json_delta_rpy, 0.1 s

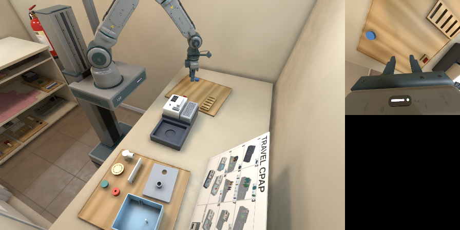R 459 279 106, -1 -1 -100, 51 -86 0, 39. Base. Camera 749 -572 679, -32 63 -71, 90 43 -2

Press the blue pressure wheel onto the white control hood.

{"arm": {"position": {"x": -0.9, "y": 26.2, "z": -9.8}, "rotation": {"roll": 0.0, "pitch": 0.0, "yaw": -6.4}}}
